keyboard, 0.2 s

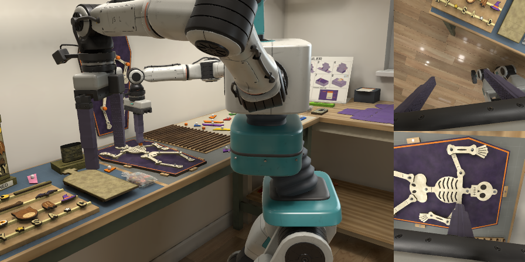R -248 434 1473, -1 100 0, -68 -1 74, 0. L -194 241 741, 0 100 0, 18 0 98, 128. Base. Camera 478, -1 27 96, 100 4 0

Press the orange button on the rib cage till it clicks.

R> r10
